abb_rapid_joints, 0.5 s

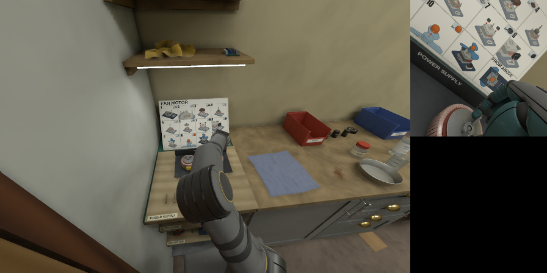R joints -58 33 -72 107 46 30 -17, 543 -22 81, -1 1 -100, 95 -31 -1, 13, tips 7 21 104, 14 57 105, 5 37 62. Torso joints 540. Base. Camera 24 142 625, 77 -15 -62, -20 -98 0
MoveAbsJ [-57.8,33.4,-71.7,107.4,46.3,29.9,-16.8], vmax, fine, tool0;
g_MoveTo 13.5;
Set_thumb [7.3,20.9,104.4];
Set_index [14.0,57.1,105.4];
Set_middle [5.1,36.7,62.2];
Set_torso [540.1];
Set_base [0.0,0.0,0.0];

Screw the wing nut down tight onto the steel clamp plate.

MoveAbsJ [-61.6,39.1,-76.3,106.7,44.7,31.7,-5.4], vmax, fine, tool0;
g_MoveTo 12.3;
Set_thumb [19.7,22.4,104.5];
Set_index [12.7,57.1,105.3];
Set_middle [5.1,36.7,61.9];
Set_base [-0.1,0.0,0.0];
